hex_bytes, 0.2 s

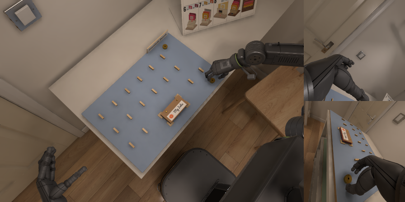R 306 817 400, 0 100 0, -100 0 -6, 36, tips 12 15 104, 20 63 105, 5 64 105, -9 34 56, -18 33 50. L -195 528 28, 46 -1 89, 89 -1 -46, 81, tips 13 10 103, 18 -89 104, 3 -89 105, -11 -90 102, -24 -88 86. Camera 868, 3 94 33, 100 -3 0

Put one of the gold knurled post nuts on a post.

7FE81285480080080095E80081D80D8007F18008007EC800800800800800800800800800800800800800000800800800800800800800800800800800800800800800
